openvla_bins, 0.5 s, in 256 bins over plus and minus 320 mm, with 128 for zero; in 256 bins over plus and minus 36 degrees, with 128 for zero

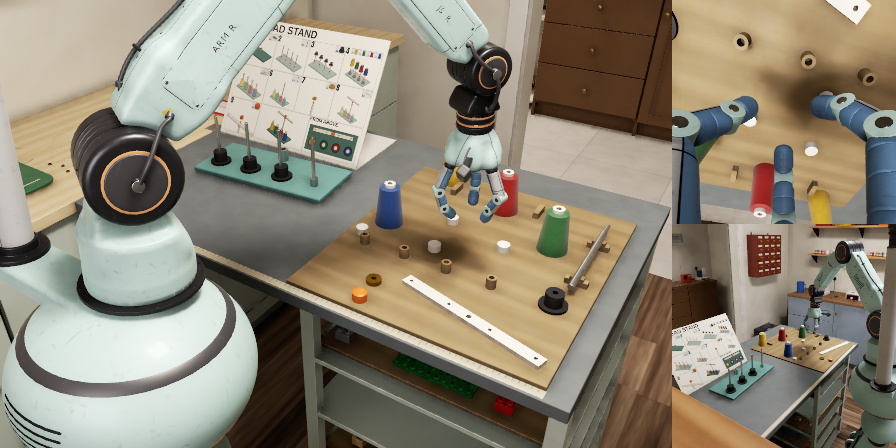R 228 -28 1122, 6 83 55, -65 -39 65, 48, tips 0 -32 146, 28 16 147, -28 16 146. Base. Camera 707, -2 -85 -53

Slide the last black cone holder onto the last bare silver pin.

169 162 106 124 120 131 87 128 128 128 128 128 128 128 128 128 128 128 128
